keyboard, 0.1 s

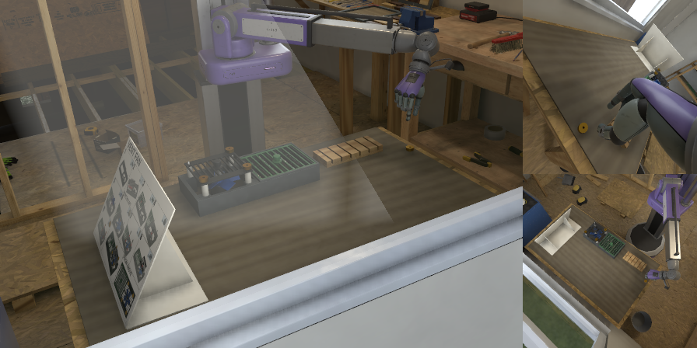R 438 728 1680, -1 100 0, -64 -1 -76, 16, tips 15 23 122, 15 72 123, 7 36 87, -8 32 78, -18 32 70. Base. Camera 870, -3 48 88, 100 7 0

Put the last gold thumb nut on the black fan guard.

> f18 x1
